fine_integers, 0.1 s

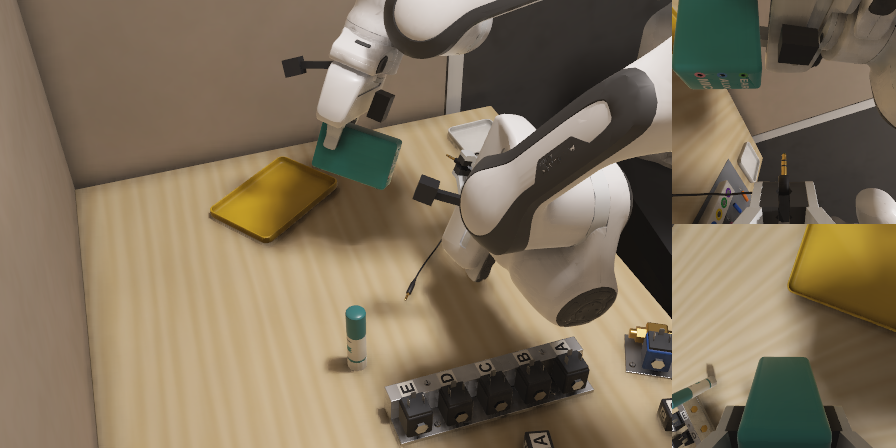R 648 -169 170, 41 24 -88, -38 -84 -40, 40. L 496 -58 177, 21 -98 -1, -34 -9 94, 6. Camera 755 785 818, -8 -76 -64, -99 13 -4
64789,-16927,17022,-26762,6578,-4986,3997,49584,-5769,17726,15978,-1187,4465,614

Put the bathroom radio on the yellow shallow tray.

63104,-18042,17699,-25715,8285,-4867,16,50101,-6530,17824,15942,-475,3762,31
